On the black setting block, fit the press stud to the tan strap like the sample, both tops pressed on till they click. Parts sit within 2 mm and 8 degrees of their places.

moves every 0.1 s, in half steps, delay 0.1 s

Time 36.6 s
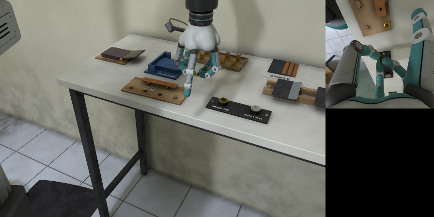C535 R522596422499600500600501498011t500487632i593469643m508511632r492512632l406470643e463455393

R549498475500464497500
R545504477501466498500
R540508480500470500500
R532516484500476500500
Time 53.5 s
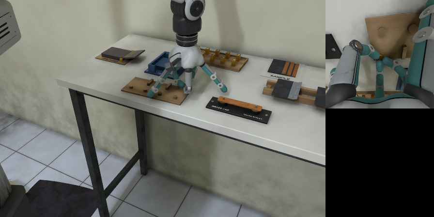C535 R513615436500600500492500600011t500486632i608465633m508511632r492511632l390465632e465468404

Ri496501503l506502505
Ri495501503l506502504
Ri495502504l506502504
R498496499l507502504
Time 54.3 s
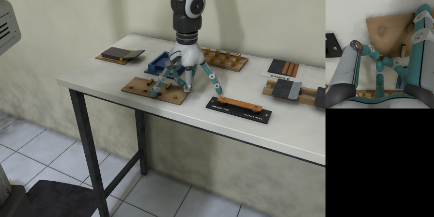C535 R514612436500600500492500600011t500487633i599468640m508511632r492511633l404469642e465466404

R525432477500494500500i501500499
R546436460500492500500
R565446444500488500500
R574464436500486500500
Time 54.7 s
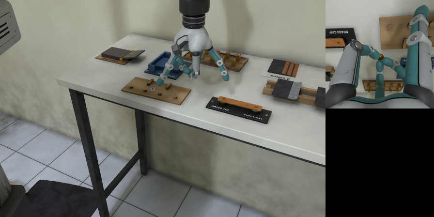C535 R521598430500600500487500599011t500487633i597469642m508511632r492511633l406470643e464458396

R573482438500486500500
R560498448498488499500
R547510458498492499500
R531514473
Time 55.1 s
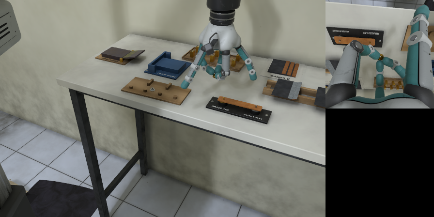C535 R534595419500600500479500598011t500487633i598468642m508511632r492511633l406470643e468461390

R514516485500498500500
R504512495
hold
hold
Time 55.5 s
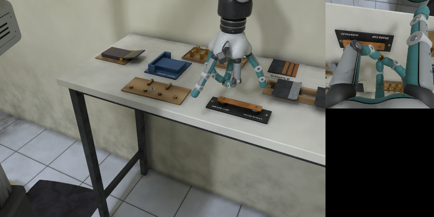C535 R539599415499600500476500597011t500487633i598468642m508511632r492511633l406470643e471465389

hold
hold
R498508499t500507494i506498496m496494496r503494496l498499499
R498518499t500513490m493490492r506490492
R498530499t500515487i504499497m491488489r508488489l501500500
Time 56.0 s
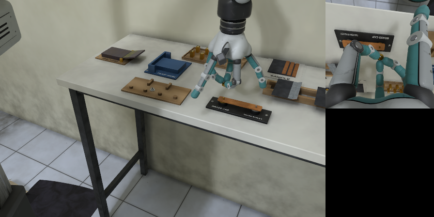C535 R539600415499600500476500597011t500487633i599468640m508511633r492511633l405470642e472466389

R498534499t500516486i501500499m491487488r509488488l503501502
R497534498i499500501r509487488l504501502
R497526498l504501502
R498516499i501499499
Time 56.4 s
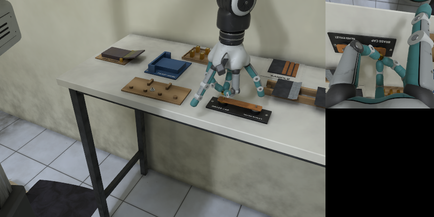C535 R539608415499600500476500597011t500487633i599468641m508511633r492511633l408470644e474471390

R498508499
hold
Ri498501501
R498498499
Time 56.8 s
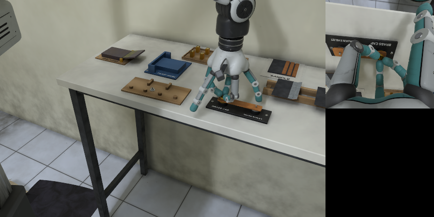C535 R539610415499600500476500597011t500487633i600467640m508511633r492511633l410471644e474472390

Ri497501502l501500501
Ri496501502
R498502499
R498508499
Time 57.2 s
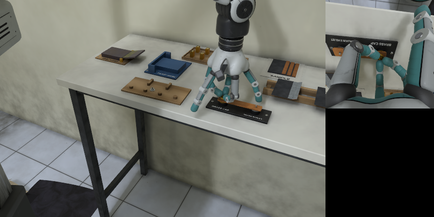C535 R539610415499600500476500597011t500487633i596469642m508511633r492511633l410471645e475472390

R498514499i497501501
R498520499i497501502
R497524498i496501502r509487488
R497530498
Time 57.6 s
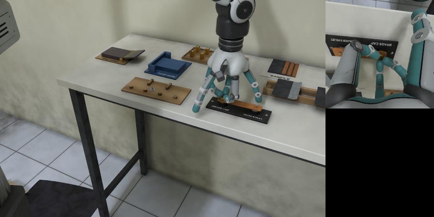C535 R539610415500600500476500597011t500487632i592470644m508511633r492511633l411471645e475473390

R497534498
R497536498
R497536498
R497534498
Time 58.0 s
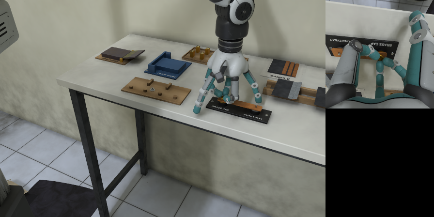C535 R539611415501600500476500597012t500487631i590470645m508512631r492511631l411471645e475474390

R497520498
R497504498
R497496498
R497492498
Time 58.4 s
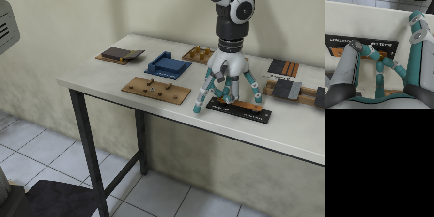C535 R539610415500600500476500597011t500487632i590470645m508512632r492511632l411471645e475473390

R497492498
hold
hold
hold
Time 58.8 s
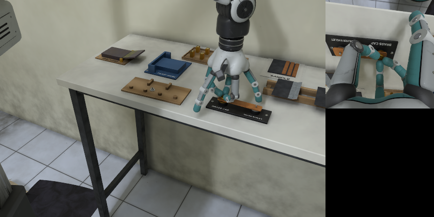C535 R539609415499600500477500597011t500487632i590470645m508512633r492511633l411471645e475472390

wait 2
R498502499t500514488i499501500m492488489r508489489
R498504499t500512490m493490491r507490491
Rt500511491m494491492r507491492
Rt500510493m494491493r506492493
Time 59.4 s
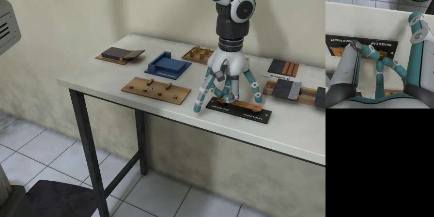C535 R539610415500600500476500597011t500487632i589471645m508512633r492511633l411471645e475472390

Rt500509493m495492493
Rm495493494r505493494
Rt500508493
Rt500508494
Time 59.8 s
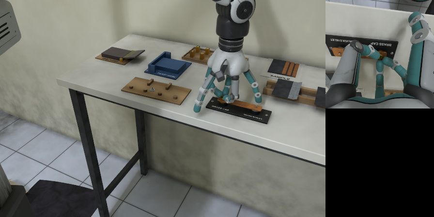C535 R539610415500600500476500597011t500487633i589471645m508511633r492511633l411471645e475472390

hold
Rm495493495r505494495
hold
hold
hold
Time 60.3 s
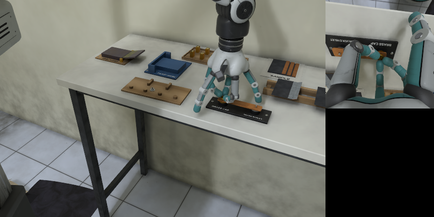C535 R539610415500600500476500597011t500487633i589471645m508512633r493511633l411471645e475472390

Rt500505496m497495496r503495496
Rt500502499m499499499r501499499
R497498498t500499500m500501500r500501500
R497496498r499501500
R498490499t500498500m501501500r499501500
R497480500t500498500m501501500r499501500
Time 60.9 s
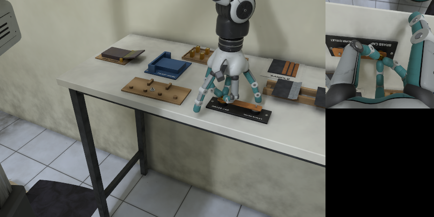C535 R539610415499600500476500597012t500486633i589471645m508512633r492512633l411471645e475472390

R489462504t500496500i509497495m503503500r497503500l491497495
R477450507501498498500t500496500i516495491l487496492
R454446517l485495491
R431452525500498500500i512496492l486496490
